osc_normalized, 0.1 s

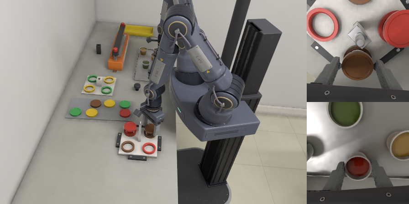R 116 -461 38, 1 0 -100, -17 -98 0, 47. L 316 88 52, 0 0 -100, 43 -90 0, 66. Base. Camera 587 934 962, -23 -73 -65, -97 24 8

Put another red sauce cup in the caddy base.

[0.000, 0.000, 0.039, 0.000, 0.000, 0.000, 0.18, -0.006, 0.001, 0.032, 0.000, 0.000, 0.000, -0.21, 0.000, 0.000, 0.000]
